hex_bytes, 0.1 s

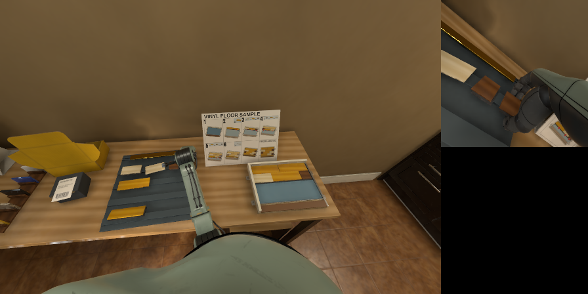R -185 764 550, -1 100 5, -14 -5 99, 57, tips 19 18 149, 31 95 150, 9 94 150, -13 48 80. Base. Head 23 49. Camera 1655, 0 75 66, 100 0 0

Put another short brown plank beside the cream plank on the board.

8028008068008008008548008008008008107FA7FA8107FA800800800800800800800800
